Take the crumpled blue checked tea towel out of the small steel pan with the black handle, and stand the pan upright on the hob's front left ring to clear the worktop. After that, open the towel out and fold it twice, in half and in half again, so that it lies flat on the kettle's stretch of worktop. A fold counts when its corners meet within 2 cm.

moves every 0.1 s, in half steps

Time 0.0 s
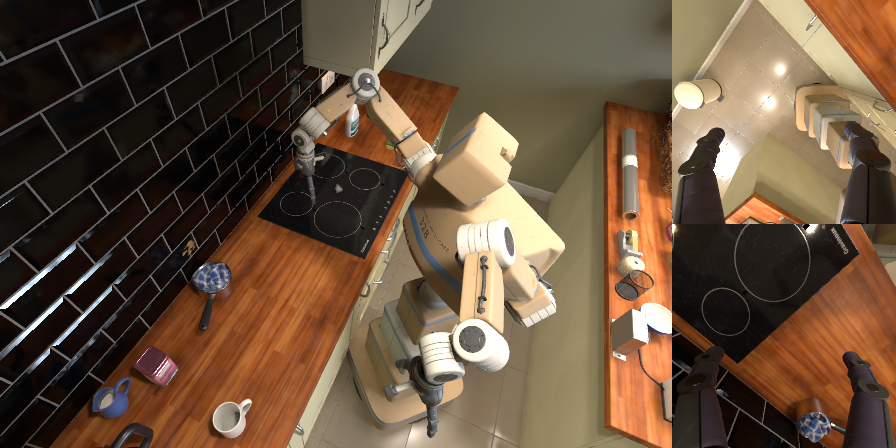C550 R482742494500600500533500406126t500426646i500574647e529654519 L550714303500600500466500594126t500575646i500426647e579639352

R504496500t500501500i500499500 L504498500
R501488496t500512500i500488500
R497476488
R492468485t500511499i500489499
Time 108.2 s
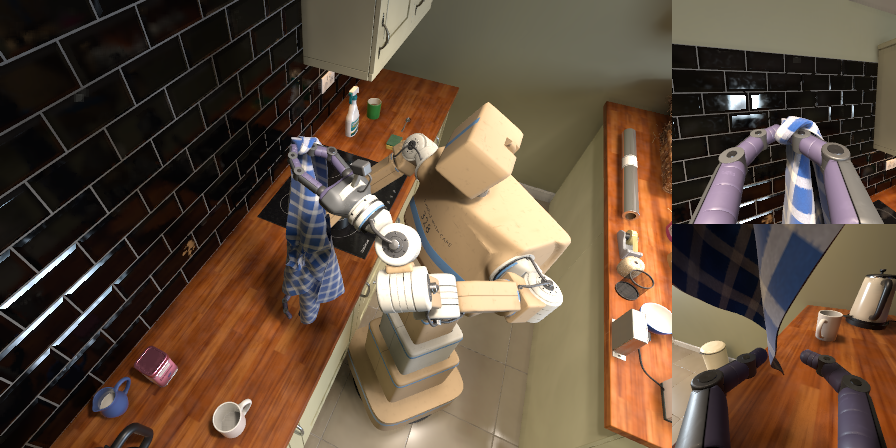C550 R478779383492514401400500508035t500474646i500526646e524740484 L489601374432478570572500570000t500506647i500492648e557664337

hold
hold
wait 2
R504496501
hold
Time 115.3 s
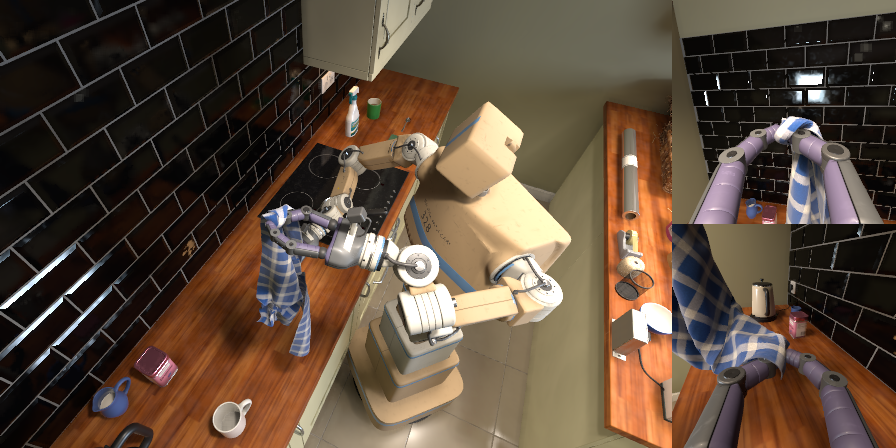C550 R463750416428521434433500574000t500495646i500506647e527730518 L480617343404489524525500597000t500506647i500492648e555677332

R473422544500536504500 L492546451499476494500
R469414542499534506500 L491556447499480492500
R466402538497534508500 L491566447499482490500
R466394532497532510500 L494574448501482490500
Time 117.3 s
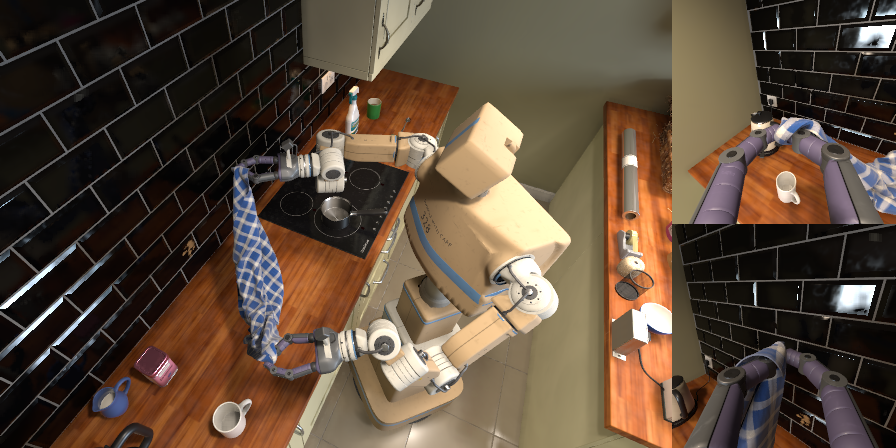C550 R446658425401499487487500599000t500495646i500506647e504688486 L473694315403521489489500599000t500506647i500491648e570729323

R525388461499494508500 L505606505502502486500
R531392456499494508500 L506606513502504488500
R536402451499494508500 L506600519501504488500
R538414447499488508500 L507596527501506488500
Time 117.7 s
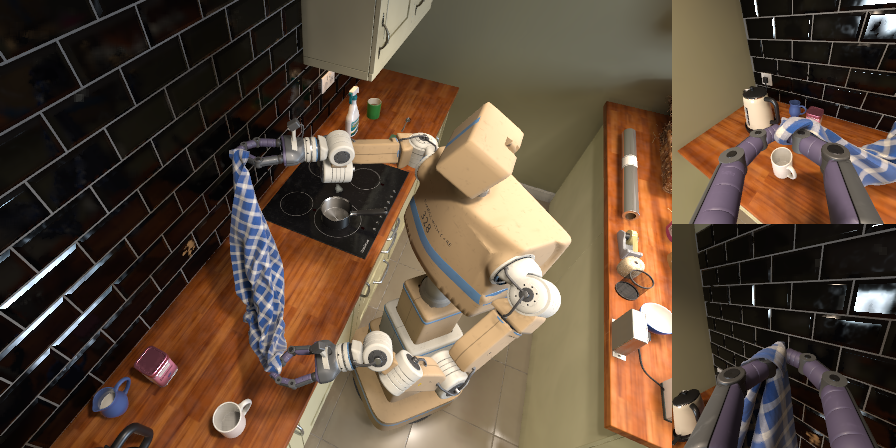C550 R451637415402494483483500599000t500495646i500506647e506682472 L474717318405530492491500600000t500506647i500491648e579739324

R538424447499482506500 L508590533501512490500e532530502
R538436447499476504500 L509584539501514490500
R541440443499476504500 L509580543499516490500
R543446440499476504500 L510576549499516492500
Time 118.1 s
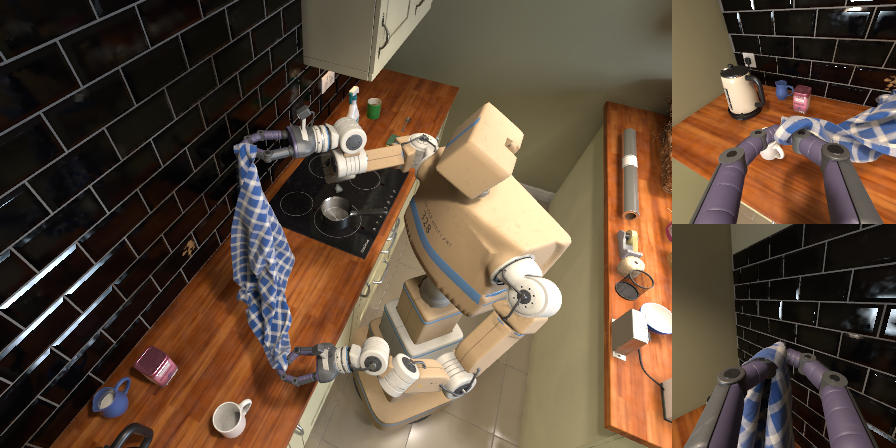C550 R458624402406492467467500595000t500496646i500506647e510682456 L475735326407537501502500600000t500506647i500491648e585746325

R545448438499476504500 L511574553499516492500
R545452438498476502500 L511574555501514492500
R543452440498478502500 L511572553501514492500
R538460449498482502500 L510562545499512494500
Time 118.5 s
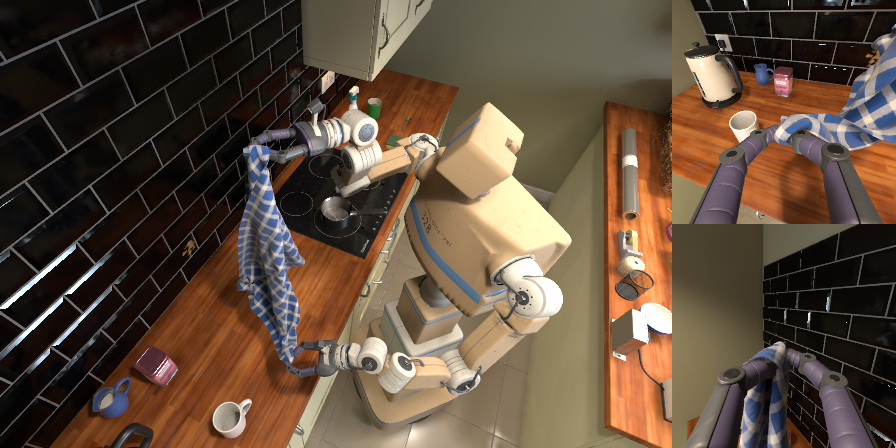C550 R467615389412491453452500588000t500496646i500506647e518680442 L477751337410542511512500599000t500506647i500491648e591750329

R530468464499486504500 L506542533500510496500
R518480482498490502500e514500484 L505524522500506496500e502498498
hold
hold
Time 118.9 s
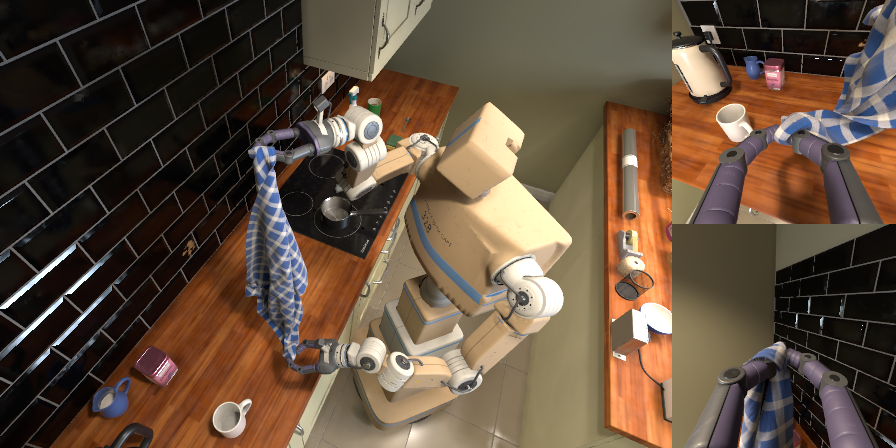C550 R469612384415490448448500585000t500496646i500507647e522678438 L478756340411544514515500599000t500506647i500491648e592751330

R503498506
hold
hold
L502496504
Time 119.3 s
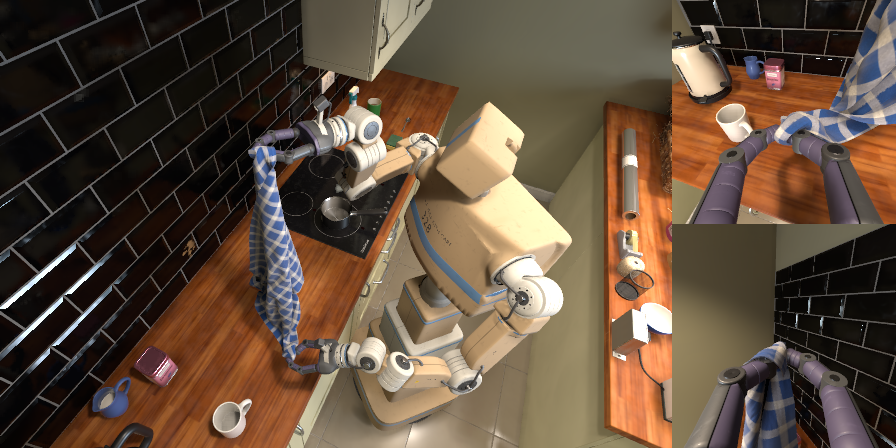C550 R470612384415490448448500585000t500496646i500507647e522678438 L478756340411544514515500599000t500506647i500492648e592751330

R503498508 L501496506
L499496508
hold
hold
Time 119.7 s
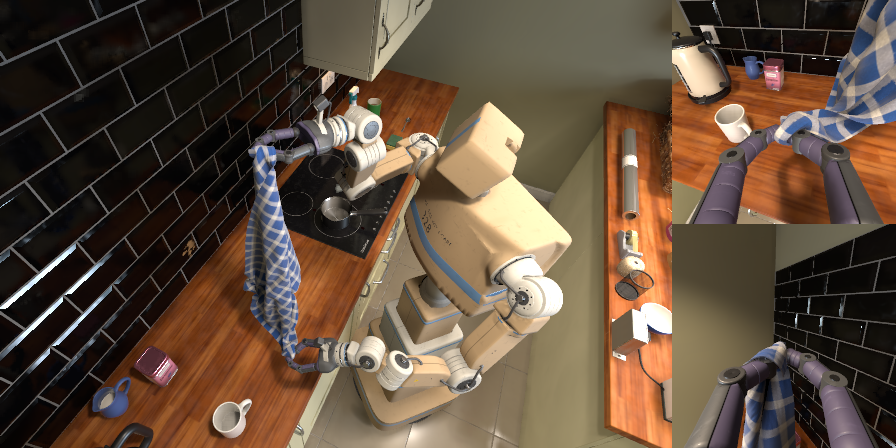C550 R469612385415490448448500585000t500496646i500507647e522678438 L477756341411544514515500599000t500506647i500492648e592751330

hold
hold
hold
hold
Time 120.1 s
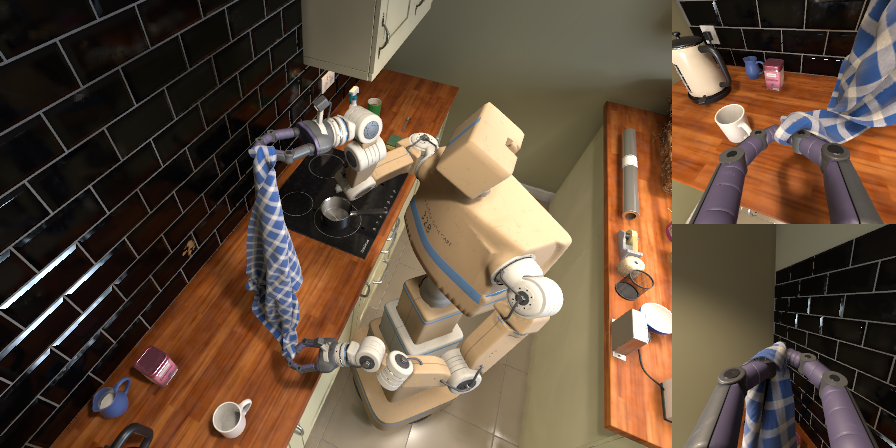C550 R469612385415490448448500585000t500496646i500507647e522678438 L477756341411544514515500599000t500506647i500492648e592751330

hold
hold
hold
hold
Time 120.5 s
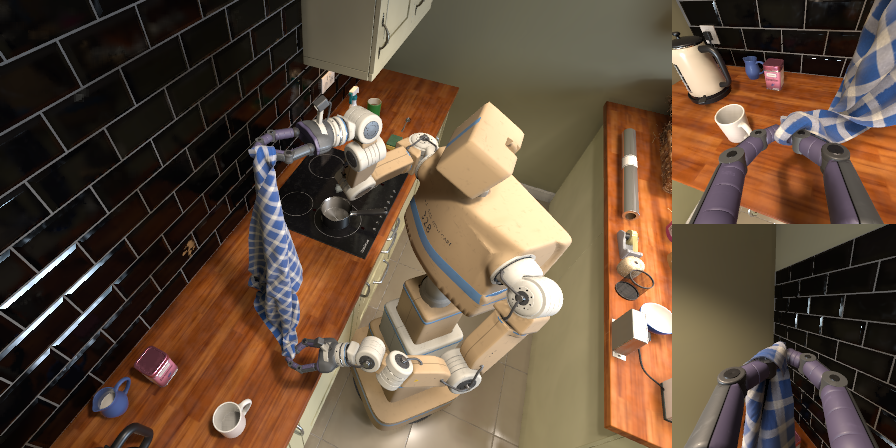C550 R469612385415490448448500585000t500496646i500507647e522678438 L477756341411544514515500599000t500506647i500492648e592751330

hold
hold
hold
hold
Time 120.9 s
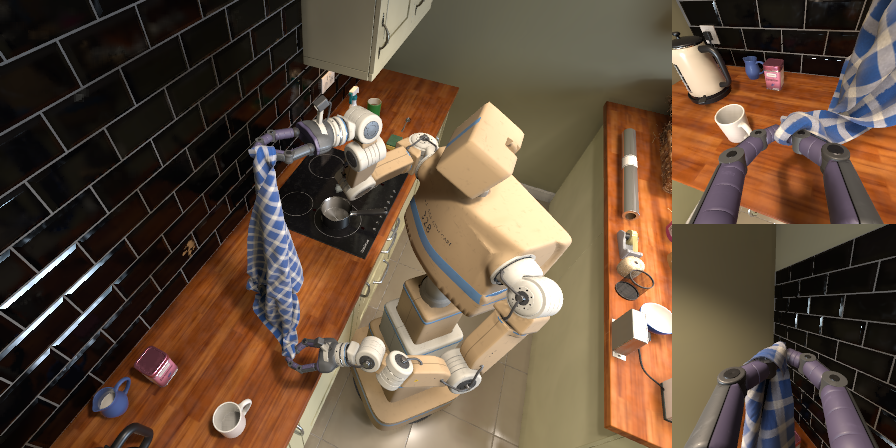C550 R469612385415490448448500585000t500496646i500507647e522678438 L477756341411544514515500599000t500506647i500492648e592751330

hold
hold
hold
hold
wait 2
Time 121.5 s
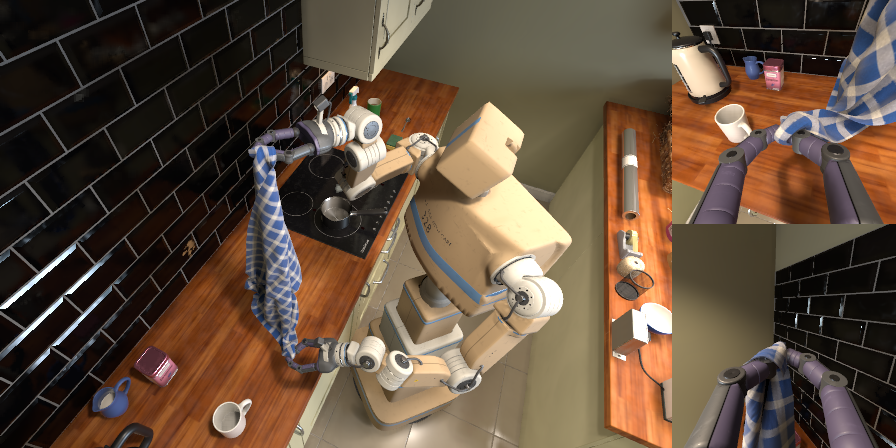C550 R469612385415490448448500585000t500496646i500507647e522678438 L477756341411544514515500599000t500506647i500492648e592751330

Lt500476486i500535478
Lt500495494i500514491
Lt500515499i500490498
Lt500520499i500482499
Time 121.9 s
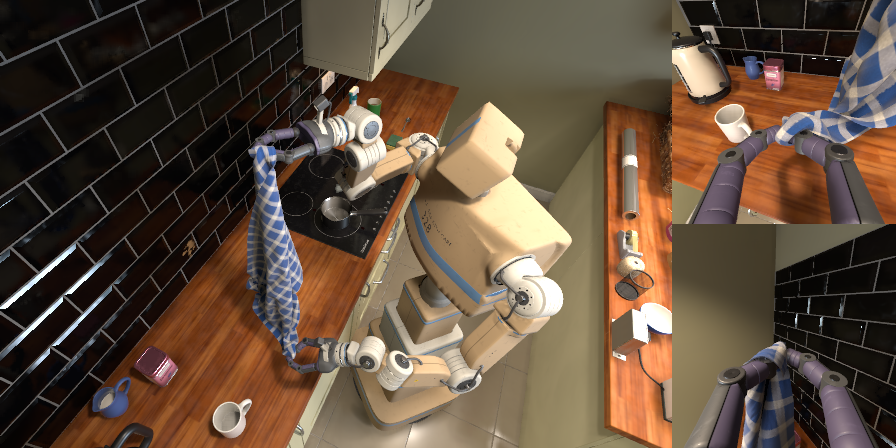C550 R469612385415490448448500585000t500496646i500507647e522678438 L477756341411544514515500599000t500509645i500492646e592751330

Lt500521500i500478500
Lt500511500i500486501
Lt500503500i500495500
Lt500499500
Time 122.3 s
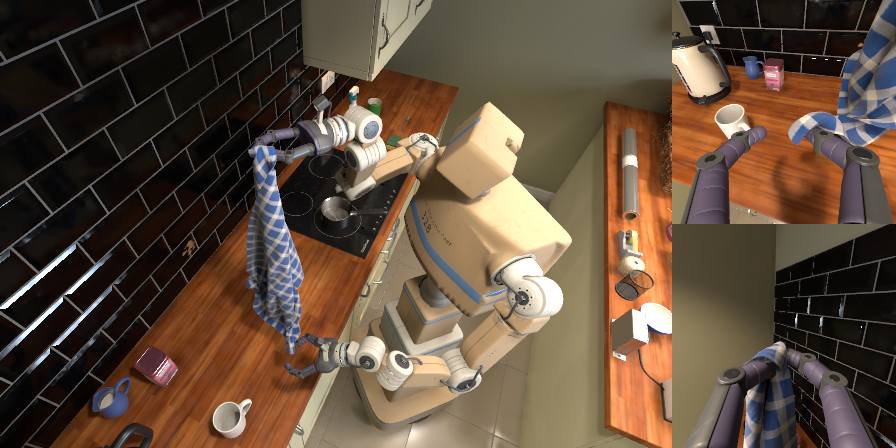C550 R469612385415490448448500585000t500496646i500507647e522678438 L477756341411544514515500599038t500528646i500473646e592751330

hold
hold
hold
hold
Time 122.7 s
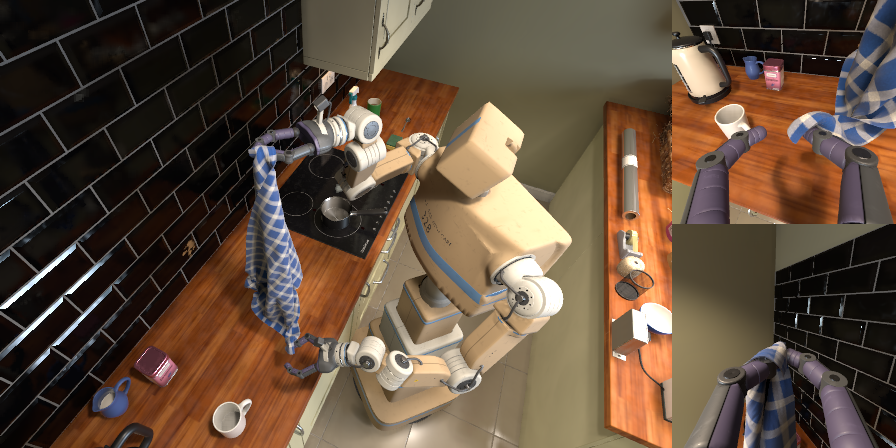C550 R469612385415490448448500585000t500496646i500507647e522678438 L477756341411544514515500599037t500527646i500473646e592751330

hold
hold
L519488494
L538480485
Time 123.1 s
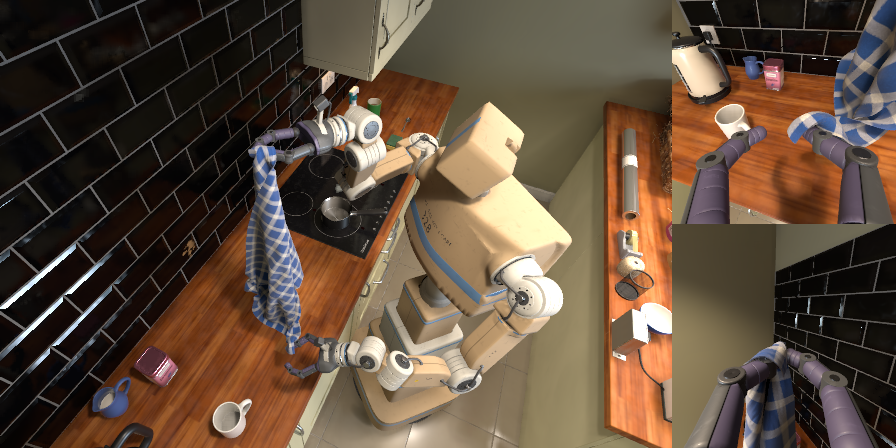C550 R469612385415490448448500585000t500496646i500507647e522678438 L478756340411544514515500599037t500527646i500473646e593751330

L550478484
L549482486500502502500
L539488493503510510500
L530494500506518517500
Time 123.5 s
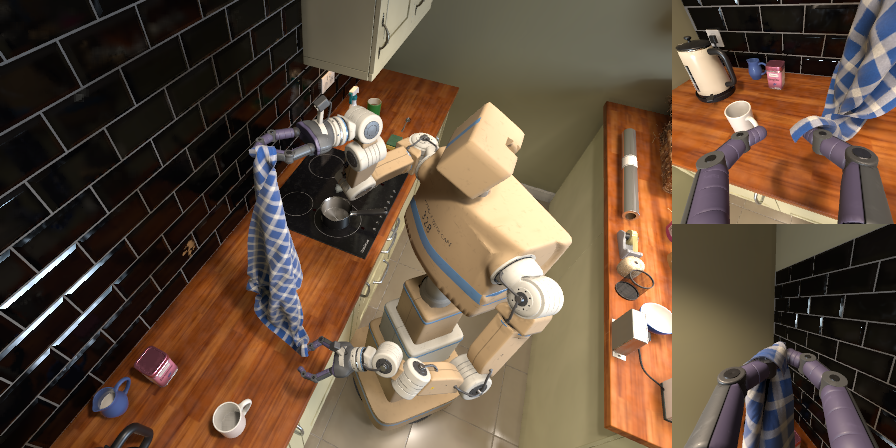C550 R470612385415490448448500585000t500496646i500507647e522678438 L488753337410541516517499598037t500527646i500473646e599753327

L525498507509524523500
L525502509509526525500
L524504511509526525500
L524504513509526525500
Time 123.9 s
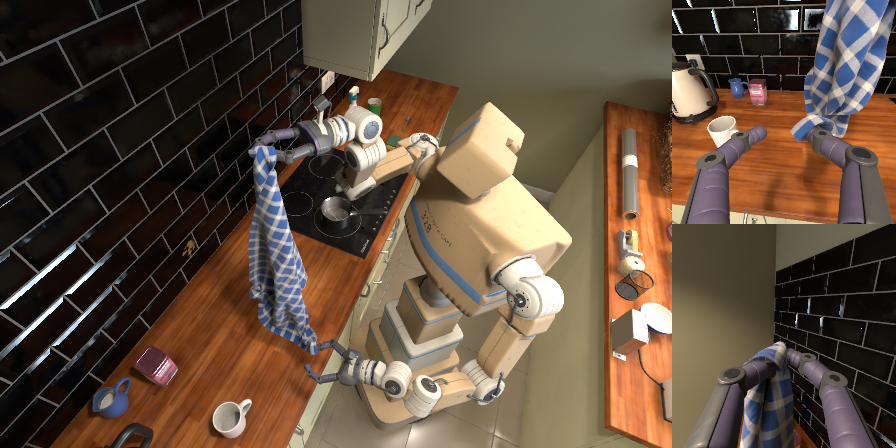C550 R470612384415490448448500585000t500496646i500507647e522679438 L493753339409525535535498594037t500527646i500473646e607755324

R503496506 L524502513509526525500
L524502513509526525500
L520502512507522521500
L513500508506514515500
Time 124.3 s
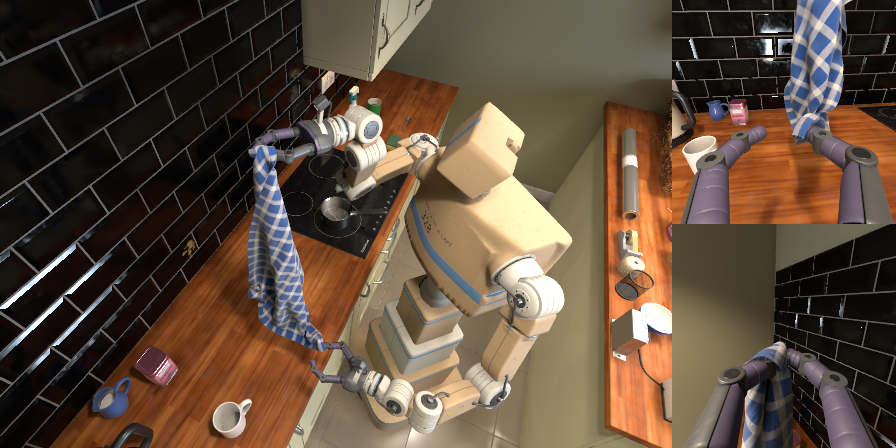C550 R470611385415490448448500585000t500496646i500507647e522678438 L497754341414507551551499586037t500527646i500473646e610754322

L509498507503508508500
hold
hold
hold
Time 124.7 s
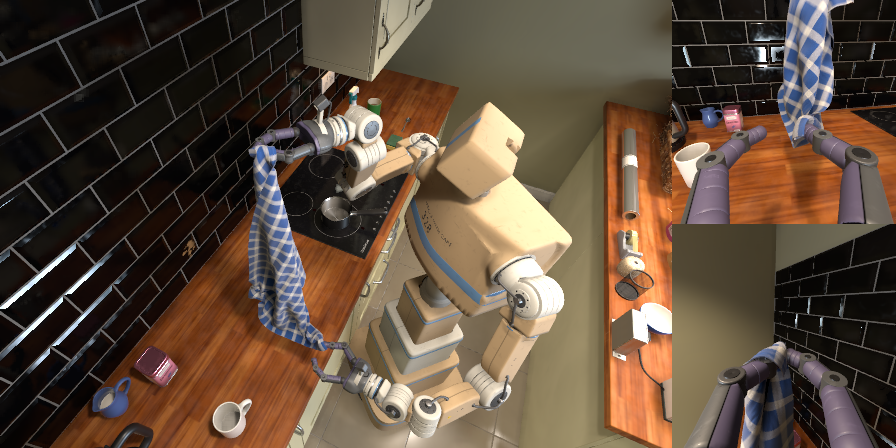C550 R470611385415490448448500585000t500496646i500507647e522678438 L498754342416503554554500584037t500527646i500473646e610754321

hold
hold
hold
hold
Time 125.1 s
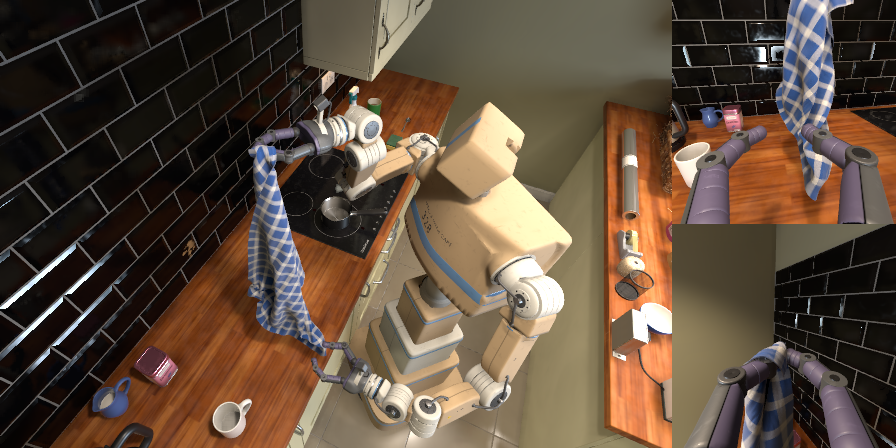C550 R470611385415490448448500585000t500496646i500507647e522678438 L498754341416504554554500584037t500527646i500473646e609754321

hold
hold
hold
hold
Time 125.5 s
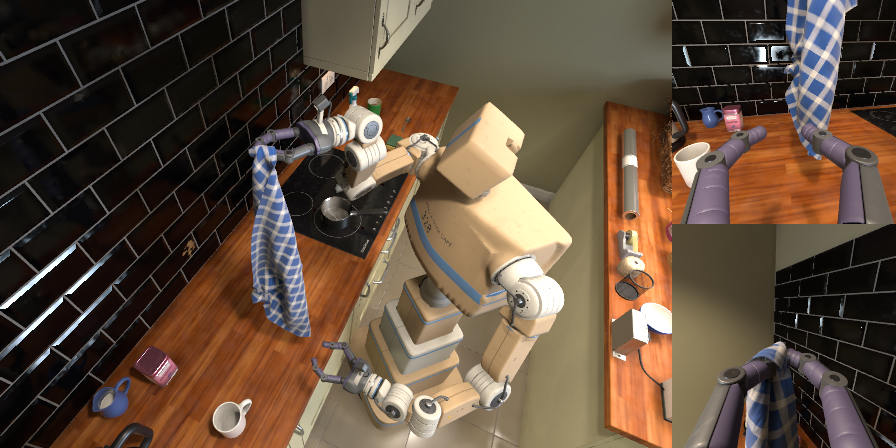C550 R470611385415490448448500585000t500496646i500507647e522678438 L498754341416504554554500584037t500527646i500473646e609754321

hold
hold
hold
hold
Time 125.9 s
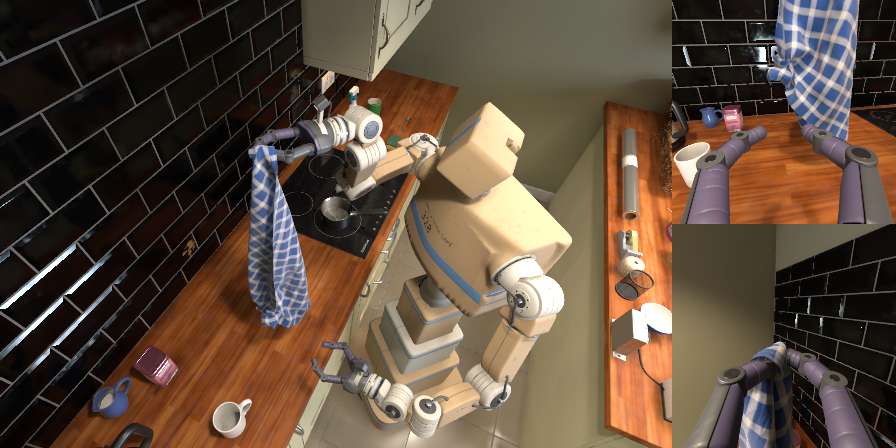C550 R470611385415490448448500585000t500496646i500507647e522678438 L498754342416504554554500584037t500527646i500473646e609754321

hold
hold
hold
hold
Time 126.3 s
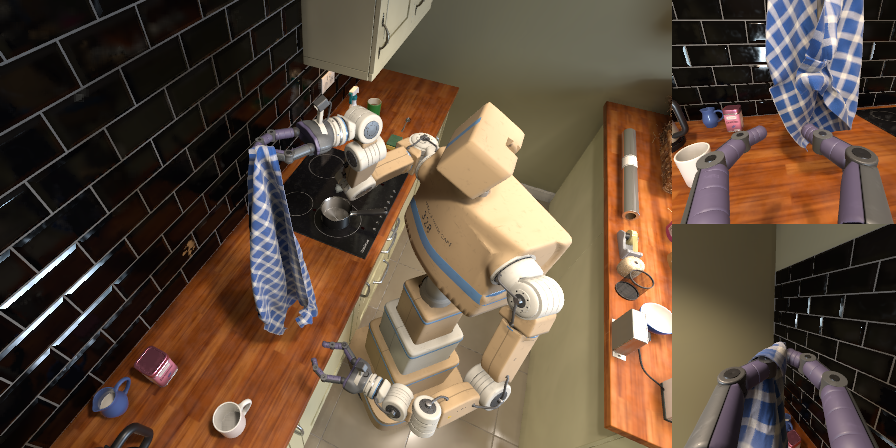C550 R470611385415490448448500585000t500496646i500507647e522678438 L498754342416504554554500584037t500527646i500473646e609754321

hold
hold
hold
hold
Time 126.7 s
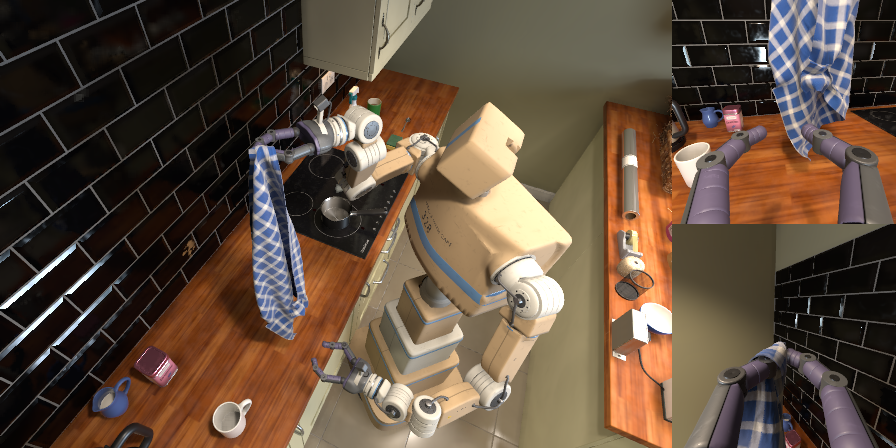C550 R470611385415490448448500585000t500496646i500507647e522678438 L498754342416504554554500584037t500527646i500473646e609754321

hold
hold
hold
hold
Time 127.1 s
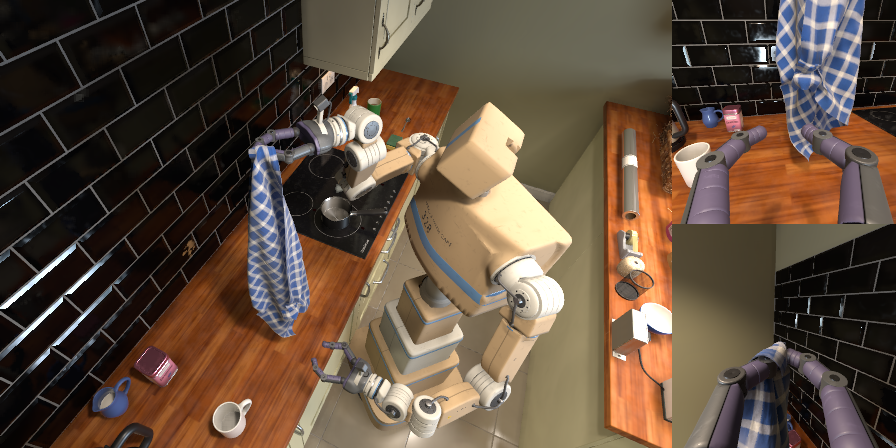C550 R470611385415490448448500585000t500496646i500507647e522678438 L498754342416504554554500584037t500527646i500473646e609754321

hold
hold
hold
hold
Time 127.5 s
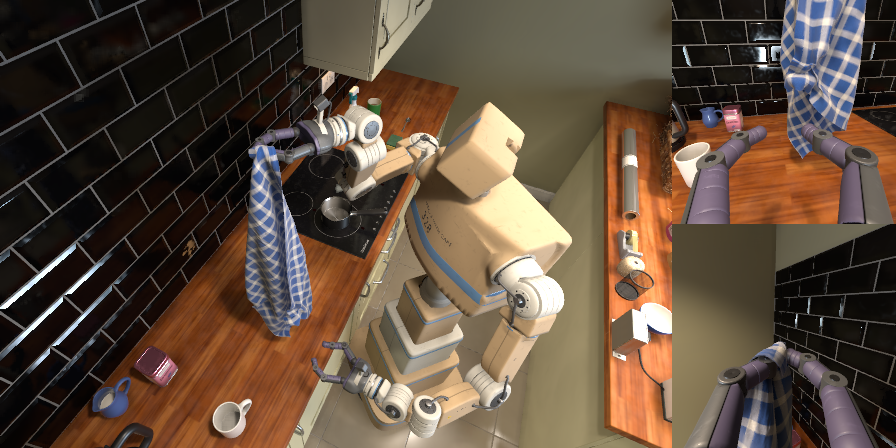C550 R470611385415490448448500585000t500496646i500507647e522678438 L498754342416504554554500584037t500527646i500473646e609754321

hold
hold
hold
hold
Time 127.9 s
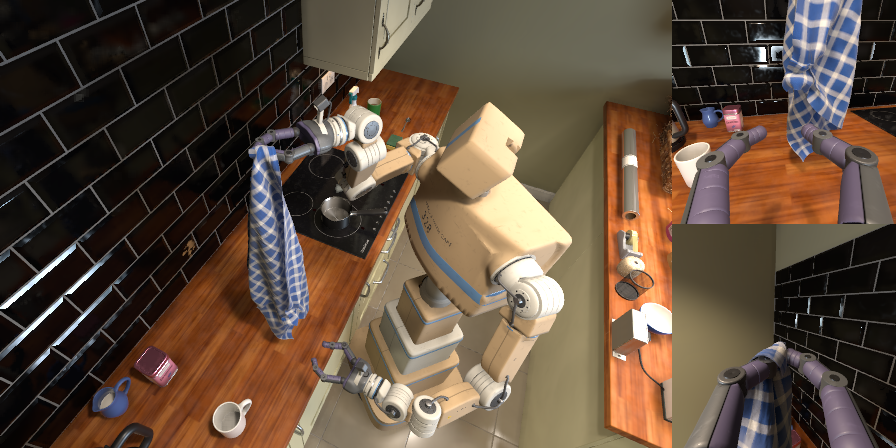C550 R470611385415490448448500585000t500496646i500507647e522678438 L498754342416504554554500584037t500527646i500473646e609754321

hold
hold
hold
hold
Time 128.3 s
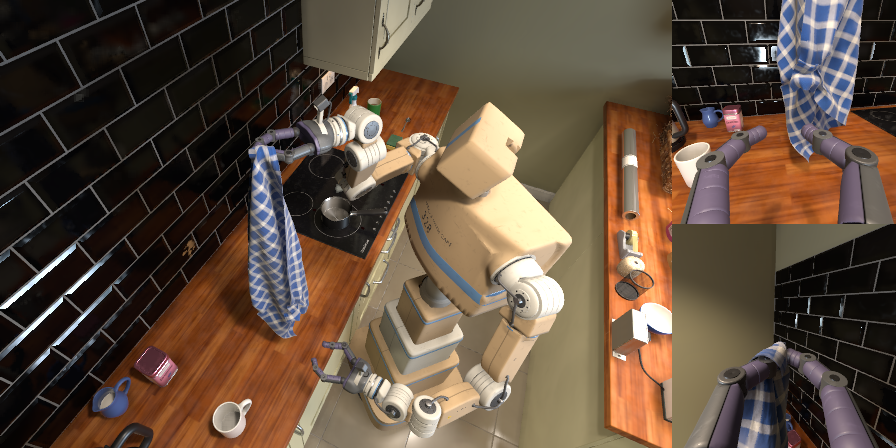C550 R470611385415490448448500585000t500496646i500507647e522678438 L498754342416504554554500584037t500527646i500473646e609754321

hold
hold
hold
hold
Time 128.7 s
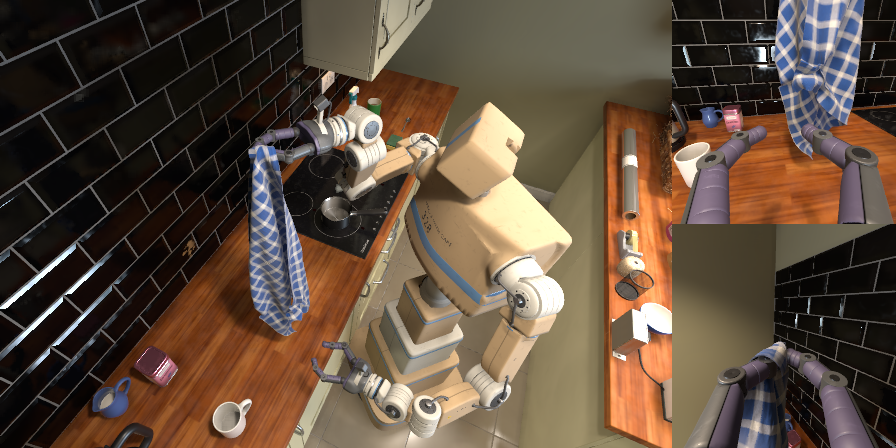C550 R470611385415490448448500585000t500496646i500507647e522678438 L498754342416504554554500584037t500527646i500473646e609754321

hold
hold
hold
hold
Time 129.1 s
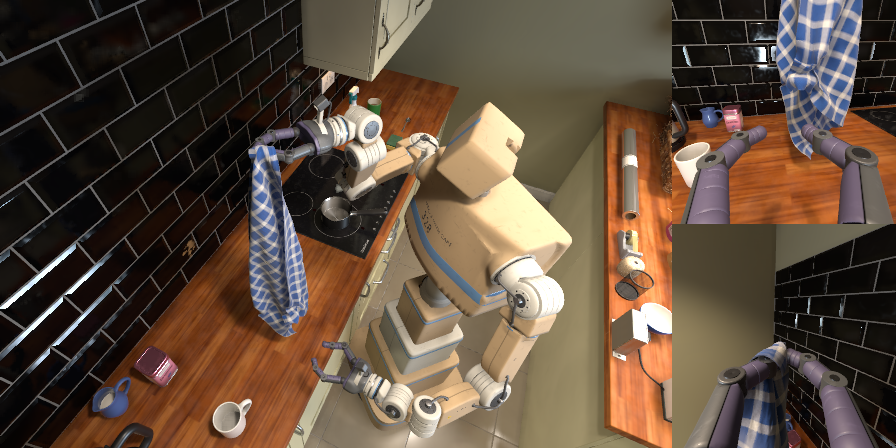C550 R470611385415490448448500585000t500496646i500507647e522678438 L498754342416504554554500584037t500527646i500473646e609754321

hold
hold
hold
hold
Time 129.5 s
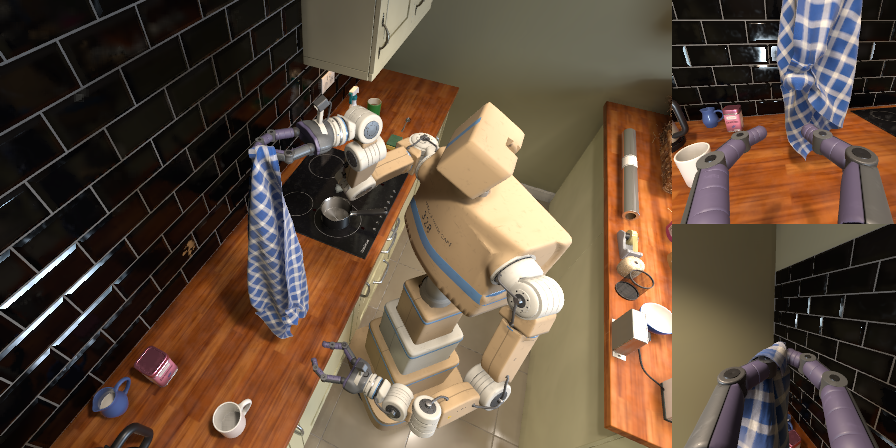C550 R470611385415490448448500585000t500496646i500507647e522678438 L498754342416504554554500584037t500527646i500473646e609754321

hold
hold
hold
hold
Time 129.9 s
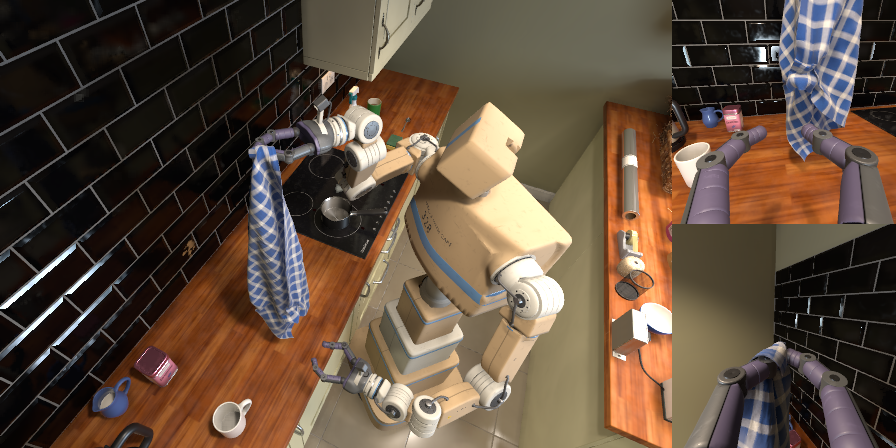C550 R470611385415490448448500585000t500496646i500507647e522678438 L498754342416504554554500584037t500527646i500473646e609754321

hold
hold
hold
hold
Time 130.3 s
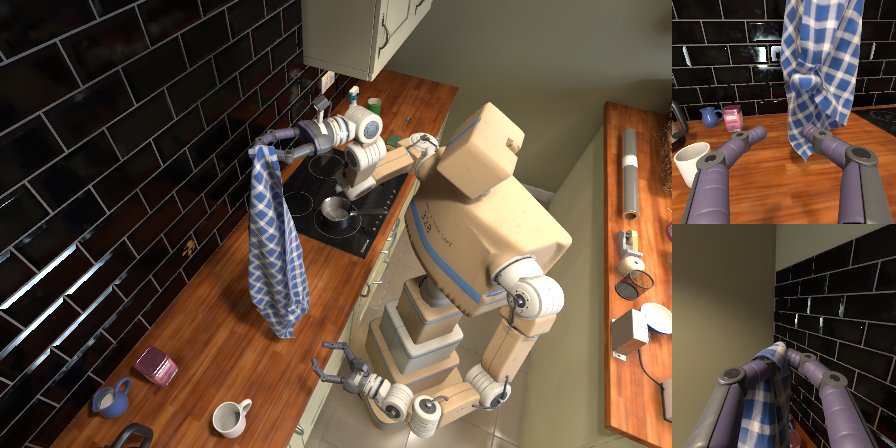C550 R470611385415490448448500585000t500496646i500507647e522678438 L498754342416504554554500584037t500527646i500473646e609754321

hold
hold
hold
hold
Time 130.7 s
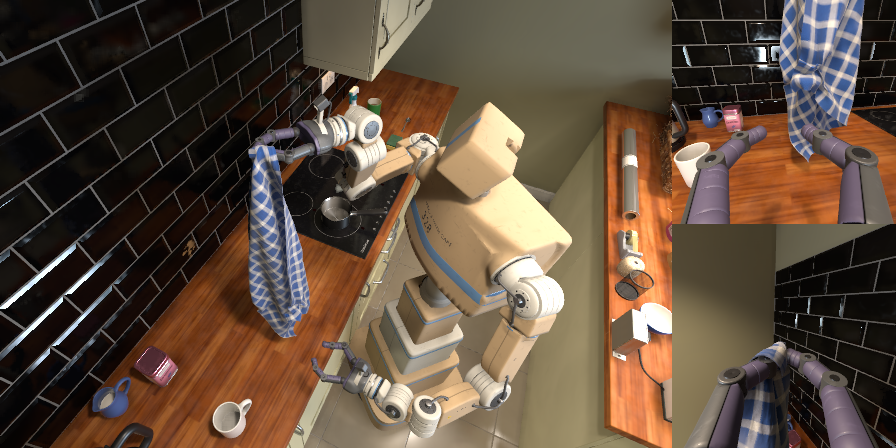C550 R470611385415490448448500585000t500496646i500507647e522678438 L498754342416504554554500584037t500527646i500473646e609754321

hold
hold
hold
hold
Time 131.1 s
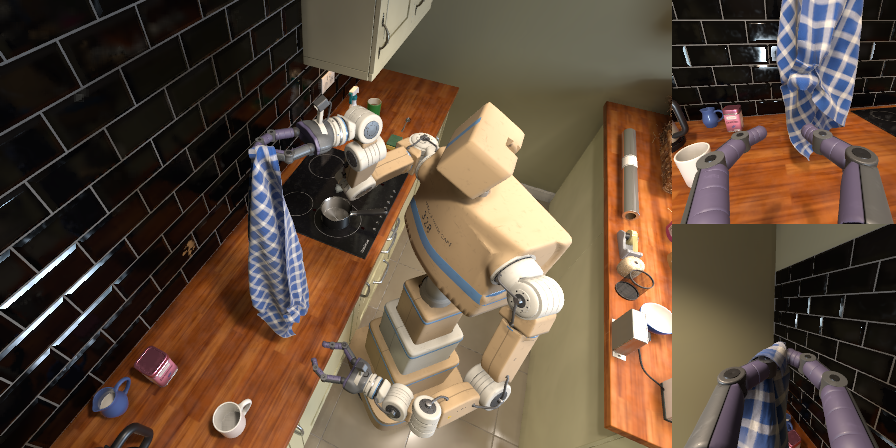C550 R470611385415490448448500585000t500496646i500507647e522678438 L498754342416504554554500584037t500527646i500473646e609754321

hold
hold
hold
hold
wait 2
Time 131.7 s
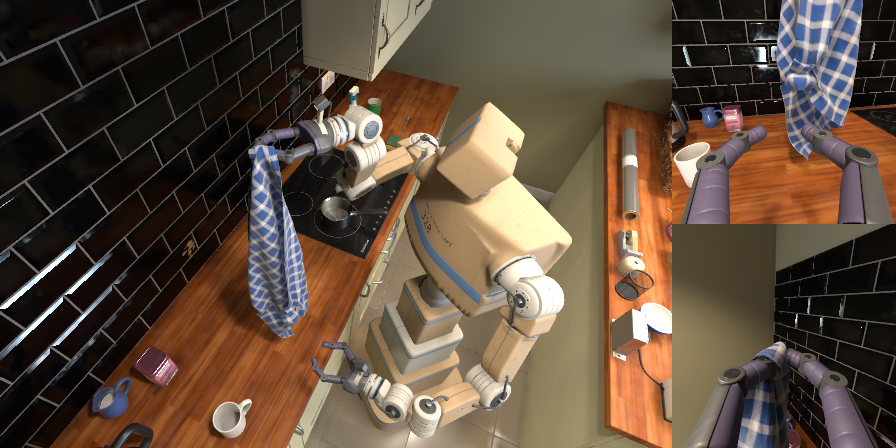C550 R470611385415490448448500585000t500496646i500507647e522678438 L498754342416504554554500584037t500527646i500473646e609754321

hold
hold
hold
hold
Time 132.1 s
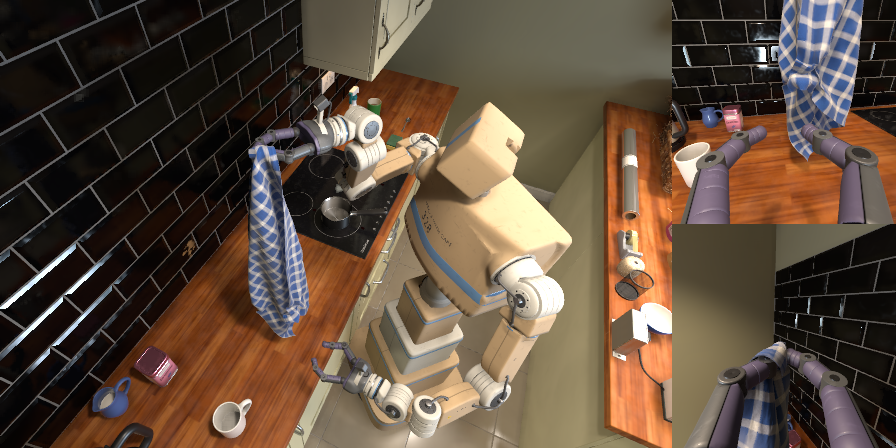C550 R470611385415490448448500585000t500496646i500507647e522678438 L498754342416504554554500584037t500527646i500473646e609754321

hold
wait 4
L488484516500510500500t500510500i500491500
L475472529498520498500
L468464538498526498500t500508500
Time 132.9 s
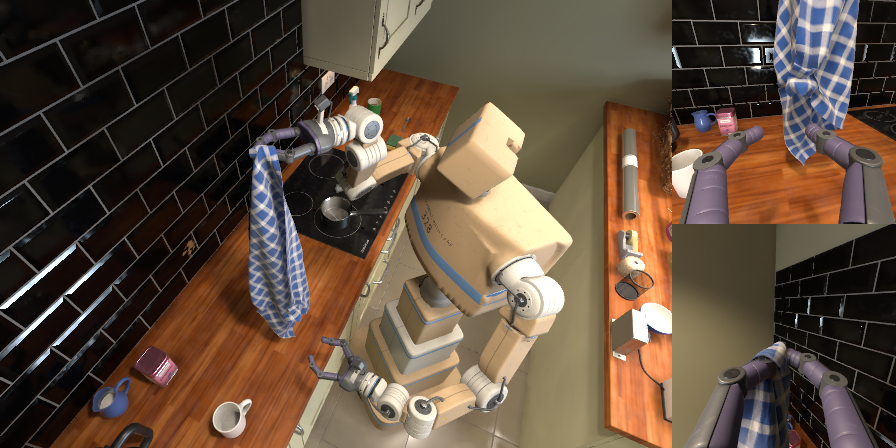C550 R470611385415490448448500585000t500496646i500507647e522678438 L496751344420504559559500580049t500534646i500468646e604751319

L469464540498528498500
L469466542498528496500
L471472540498524496500
L472478538498516498500
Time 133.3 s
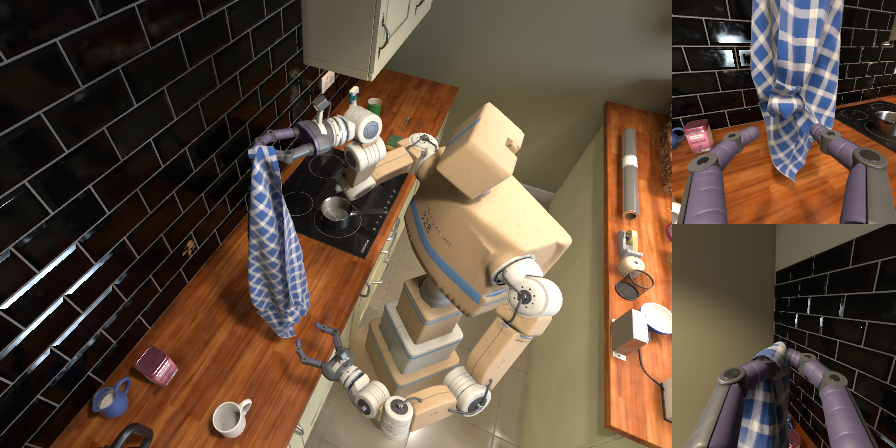C550 R469612385415490448448500585000t500496646i500507647e522678438 L489745352432506573574499568055t500536646i500465646e589742315

L476488533
L478494533
L478498533
L478500531
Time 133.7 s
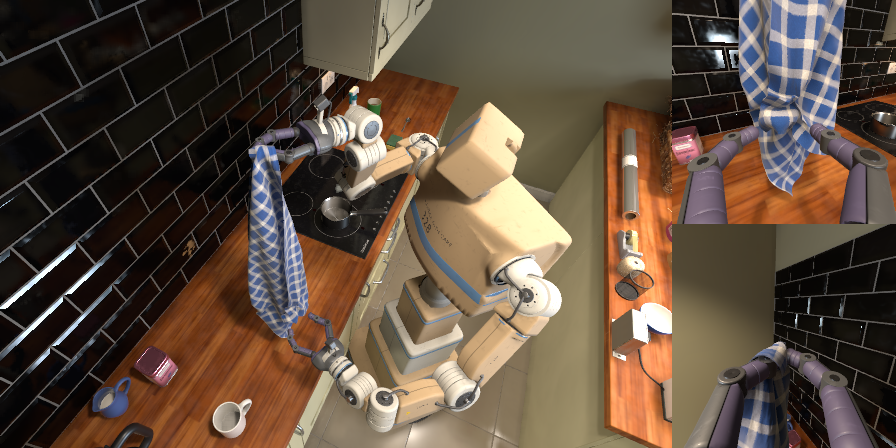C550 R470611385415490448448500585000t500496646i500507647e522678438 L484744359434506575575499566055t500536646i500465646e583739318

L479500529
L488498520
hold
hold
